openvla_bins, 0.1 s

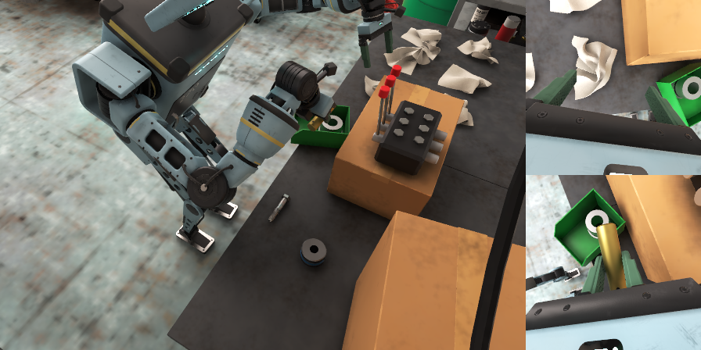R 160 -162 976, 41 23 88, 76 45 -47, 27. L 382 -392 1175, 29 80 53, -74 54 -41, 110. Camera 870, 0 -61 -80

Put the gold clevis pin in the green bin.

127 123 146 124 116 124 1 128 128 128 128 128 128 255
